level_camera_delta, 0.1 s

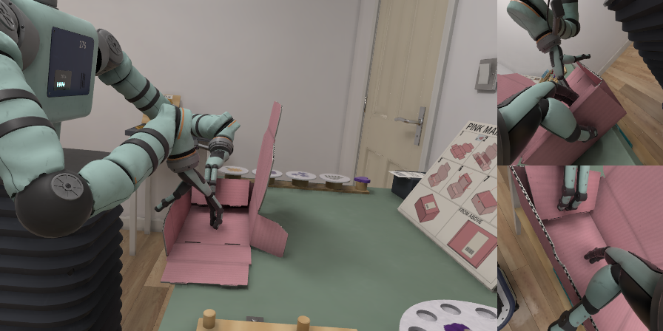R -110 289 749, -30 95 -10, 90 31 30, 81, tips 13 -23 96, 17 100 98, 2 103 97. L -74 275 897, 0 97 -22, 2 22 97, 39, tips 12 -15 105, 18 -66 106, 4 -67 105. Base. Camera 1117, 2 21 98, 100 -8 0

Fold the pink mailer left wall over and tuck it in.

R498507500500500503500t500502500i500500500m503493504 L502500500500500500498t500499500i500501500m500500500 B500500500
